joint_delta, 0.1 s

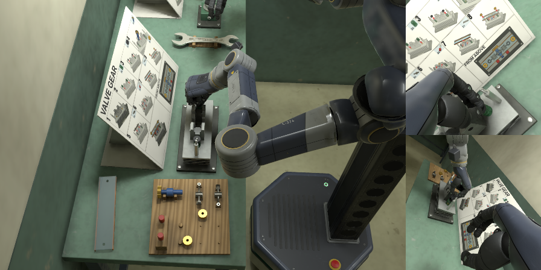R joints 77 55 -54 86 101 -98 -64, 431 -331 223, 12 27 -96, 37 88 29, 32, tips 15 24 124, 24 70 125, 6 70 125, -10 40 66, -21 39 59. L joints 10 77 -101 94 38 -73 84, 475 -60 112, 1 -1 -100, -98 21 -1, 0, tips 15 -40 124, 24 -50 125, 6 -50 125, -10 -40 66, -22 -39 59. Torso joints 667. Base. Camera 417 814 1217, 3 -56 -83, -100 -5 0

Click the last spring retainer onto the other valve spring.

R497502500497500501500500t500500500i500500500m500500500r500500500l500500500 L500488493490496510498501t503477490i496513495m499510494r500500498l501500498
